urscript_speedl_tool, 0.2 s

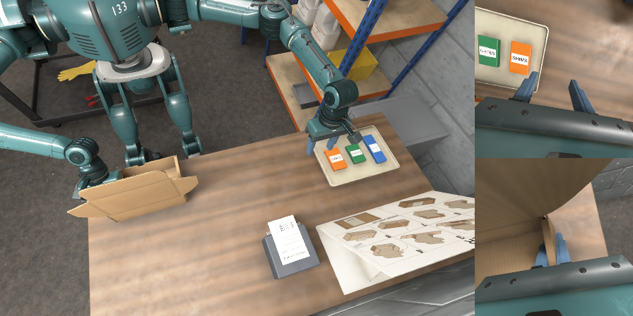R -350 745 193, 17 83 -53, -95 0 -30, 9. L 267 664 370, 5 99 -16, -96 0 -29, 58. Base. Camera 1623, 2 89 45, 100 -2 0

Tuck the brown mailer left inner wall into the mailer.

speedl(in_tool([0.004, 0.003, 0.008, 0.00, 0.00, 0.00]), a=5) # right
rq_move(255) # right
speedl(in_tool([0.020, -0.108, 0.003, 0.00, -0.09, -0.01]), a=5) # left
rq_move(120) # left
set_base([0.000, 0.000, 0.00])
